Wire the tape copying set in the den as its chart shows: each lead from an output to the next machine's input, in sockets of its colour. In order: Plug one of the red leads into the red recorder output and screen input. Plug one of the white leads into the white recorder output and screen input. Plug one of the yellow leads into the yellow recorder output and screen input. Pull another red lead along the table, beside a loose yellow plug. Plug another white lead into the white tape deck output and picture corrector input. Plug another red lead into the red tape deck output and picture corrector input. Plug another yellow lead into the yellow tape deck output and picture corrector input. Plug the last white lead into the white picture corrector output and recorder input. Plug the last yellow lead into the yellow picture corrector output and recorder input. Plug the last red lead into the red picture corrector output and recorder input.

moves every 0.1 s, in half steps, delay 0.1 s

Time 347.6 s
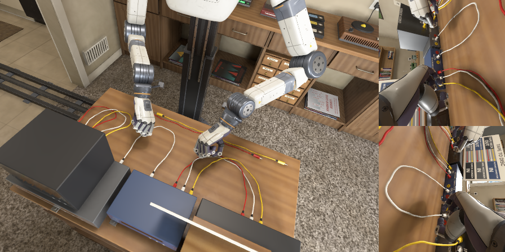C552 R466674373452583471558505418009t517530606i518565608m506543574r490540566l478539560e452637485 L539671345515583446598496522009t518471606i518435608m506457575r490460566l478461560e623612420

R523506548498538500500e545502535 L612504514500458500500
R525506548498538500500e541500531 L612504514498458500500
R523506546498536500500e535498527 L610506512498460502500
R523510546498536500500e530498523 L608508512498460502500
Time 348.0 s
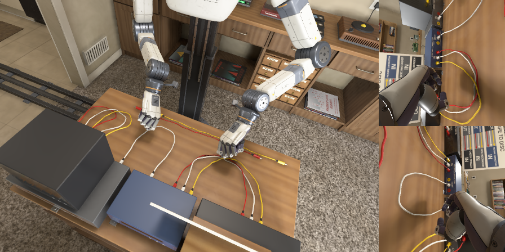C552 R470675382448583481538503408009t517530606i518565608m506543574r490540566l478539560e458637490 L558671347527583451590497545009t518471606i518435608m506457575r490460566l478461560e629611430

R523516548498536502500e526498520 L604516512500462500500
R527524551500536500500e522498516 L604526514500460500500
R527528553500538500500e512500508 L604536514498462500500
R525530554500538500500e504500502 L604540516498462500500
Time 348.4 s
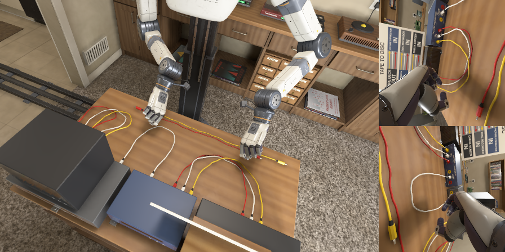C552 R475678393445583495512502401009t517530606i518565608m506543574r490540566l478539560e464636495 L582675350538583461573499569009t518471606i518435608m506457575r490460566l478461560e633609446

R525528554498536502500e516500506 L604538516498462498500
R523524552498536502500e536496513 L604530514500460498500
R525518552500536500500e550494517 L604520514500462500500
R523510544500532500500e542494511 L590510510498468500500
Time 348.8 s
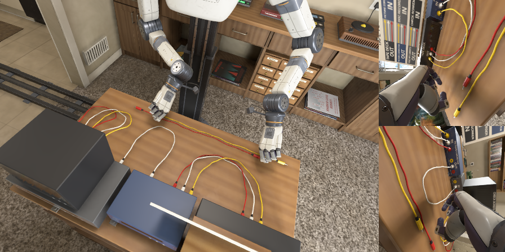C552 R479683403444583506490501401009t517530606i518565608m506543574r490540566l478539560e467636496 L600681354547583470555499583009t518471606i518435608m506457575r490460566l478461560e631611454

R519506534500524500500e526496504 L570504509498474500500
R510502520500516500500e512498500 L542502505500484500500
Re504500498 L518498502
L504500500500498498500
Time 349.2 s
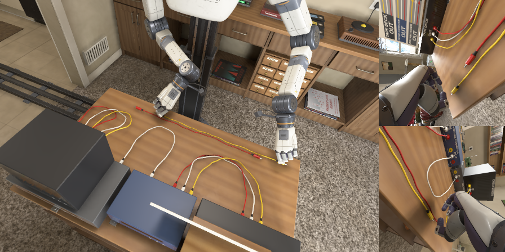C552 R483684410447583516472500404009t517530606i518565608m506543574r490540566l478539560e473635498 L615682356550583478539500592009t518471606i518435608m506457575r490460566l478461560e631611459

hold
hold
hold
R504516500500506500500t500502500i500498499e498502484 L498520500500502500500
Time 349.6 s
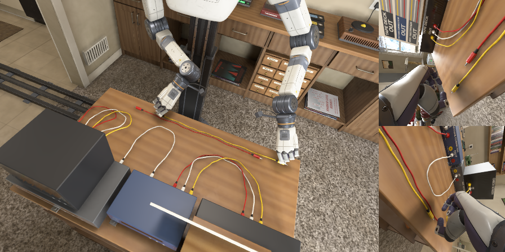C552 R483684410447583516472500404009t517530606i518565608m506543574r490540566l478539560e473635498 L615682356551583478539500592009t518471606i518435608m506457575r490460566l478461560e631611459

R508530500500514500500t501505499i501495498m500500498r500500498l500500498e495506470 L496542500500504500500
R508542500500514500500t500502499i500498499m500501500r501500500l501500500e497506468 L496556500500504500500
R506542498500512500500t501505498i501495498m500500498r500500498l501500498e495504470 L496552498500504500500
R502534500t500498501i500502501m500500501r500500501l500500501e490504478 L498538500
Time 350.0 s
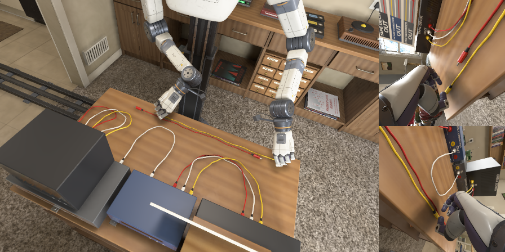C552 R484691411448583520464500407004t518533605i518561607m506544573r490540565l479539559e472636492 L614691356551583477541500591009t518471606i518435608m506457575r490460566l478461560e627615458

R502522502m500500501l500500501e486504482 L500524502
R502512506 L500512502
R502506508
R502506510i499500500 L500502500
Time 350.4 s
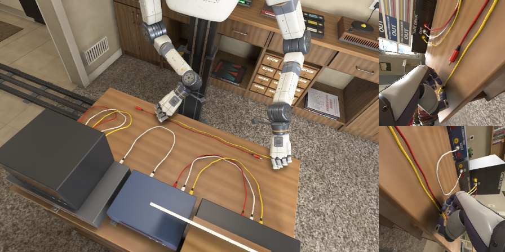C552 R484694411448583521463500407007t518531606i518564607m506544574r490540566l479539560e470637490 L614694356551583477541500591009t518471606i518435608m506457575r490460566l478461560e625617458

R502506512 L500504500
R502506510
Ri500498501
hold
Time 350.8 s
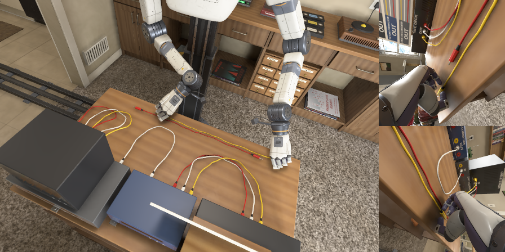C552 R485694412448583520463500407008t518531606i518565608m506544574r490540566l479539560e470637491 L614695356551583477541500591009t518471606i518436608m506457575r490460566l478461560e625617458

Ri500497500
Ri500497500
hold
Ri501496500
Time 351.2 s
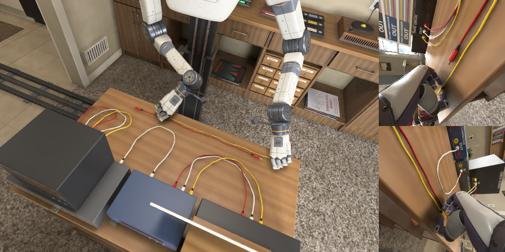C552 R485694412448583520463499407008t518531607i517564608m506544574r490540566l479539560e470637491 L614695356551583477541500591009t518471606i518436608m506457575r490460566l478461560e625617458

Li499500500
hold
hold
Ri500496499
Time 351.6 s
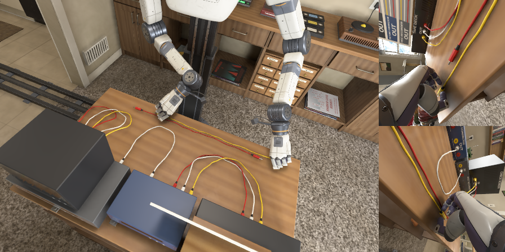C552 R485694412448583520463499407008t518531607i518564609m506544574r490540566l479539560e470637491 L614695356551583477541500591009t517471606i518436608m506457575r490460566l478461560e625617458

hold
R500504504
R500500504i501496499
R500498506
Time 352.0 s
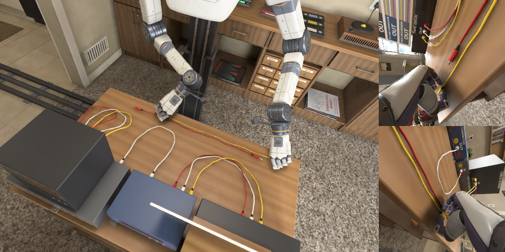C552 R485694412448583520463500407007t518531607i518563608m506544574r490540566l479539560e470637491 L614695356551583477541500591009t517471606i518436608m506457575r490460566l478461560e625617458

R502498508i500497499
R504498510
R506498510i500501500
R504500510i500503500 Li499500501
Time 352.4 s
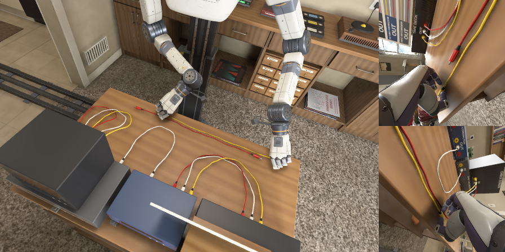C552 R485694414448583521463500407006t518531607i518560607m506544574r490540566l479539560e470637492 L614695356551583477541500591009t517471606i518436608m506457575r490460566l478461560e625617458

R502504506
R500506502
R500508498
hold
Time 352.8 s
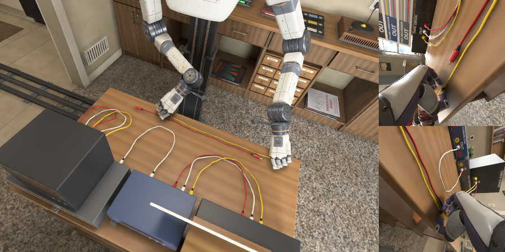C552 R485695415448583521463500407007t518531607i518563607m506544574r490540566l479539560e470636493 L614695356551583477541500591009t517471606i517436608m506457575r490460566l478461560e625617458

hold
R500502498i499500501
hold
hold
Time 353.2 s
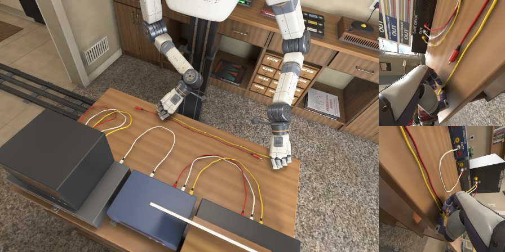C552 R486695414448583521463500407007t517531606i518562607m506544574r490540566l479539560e471636493 L614695356551583477541500591009t517471606i517436608m506457575r490460566l478461560e625617458

hold
Ri499501501
Li500499500
Rt500504500i500497501 Lt500497500i500504500
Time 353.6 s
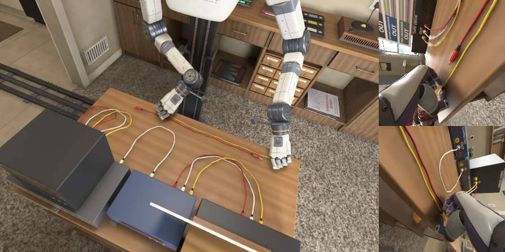C552 R486695414448583521463500407007t517531606i518562608m506544574r490540566l479539560e471636493 L614695356551583477541500591009t517471606i517436608m506457575r490460566l478461560e625617458

Rt500505500i500495500 Lt500495500i501505500
hold
Rt500503500i501495500 Li501505500
Rt500499499i500498499 Li500505500
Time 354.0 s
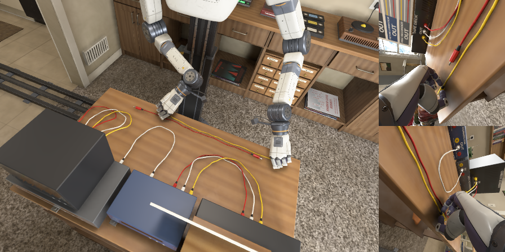C552 R485695414448583521463500407001t517535607i518559608m506544574r490540566l479539560e471636492 L614695356551583477541500591003t517466606i518440608m506457575r490460566l478461560e625617458

Rt501505496i502493496m500500498r500500498l500500498 Lt500499500i500505500
Rt502512493i503487493m500500497r500500497 Lt500502499i500501499
Rt502514492i503486492m500500497l501500497 Lt501495496i501506496m500500498r500500498l501499498
Rm500500497r500500497l501501497 Lt501489494i502511493m500500497r500500497
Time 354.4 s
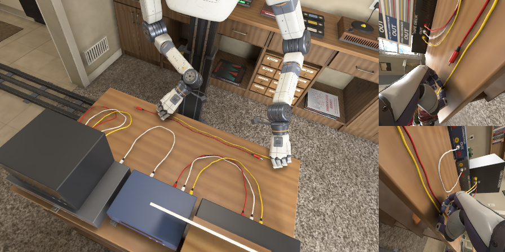C552 R485694414448583520463500407000t518535605i523557607m506544572r490540564l479539558e471636493 L614695356551583477541500591002t517467606i518442608m506457575r490460566l478461560e625617458

Rt502514492m500500497r500500497 Lt502487493i503512493m500500497l501499497
Rt503515492i502486492m500500497l500500498 Lt501490496i502509496m500500497r500500497l501500497
R498502500m500500497r500500497l500500498 Lt501489494i502510494m500500497r500500497
Lt502488493i503512493m500500497l500500498
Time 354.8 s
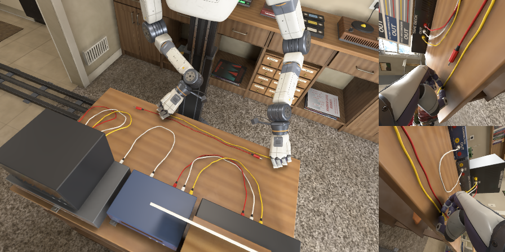C552 R486695414448583521463500407001t517535606i519557607m506544568r490540560l479540555e471636493 L614695356551583477541500591001t518466606i519443607m506457570r490460562l479460556e625617458

Rt502516491i503485491m500500497r500501497l500501498 Lt502487493m500500497r500500497l500500498
Lm500500497l500500498
Rm500500497r500501498l500501498 Lm500500497r500499497l500499498
hold
